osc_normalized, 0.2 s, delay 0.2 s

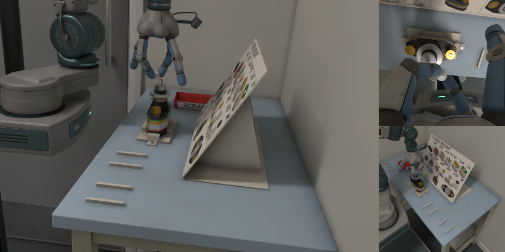R 354 103 181, 0 -1 -100, -67 -74 0, 11, tips 0 -15 156, 98 0 156, 0 15 157, -98 0 156. Base. Camera 476 -888 430, -2 93 -37, 100 5 7

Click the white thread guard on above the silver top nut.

[-0.002, 0.008, -0.003, 0.000, 0.000, 0.000, 1.00, 0.000, 0.000, 0.000, 0.000, 0.000, 0.000, 0.000, 0.000, 0.000, 0.000, 0.000, 0.000, 0.000, 0.000, 0.000]
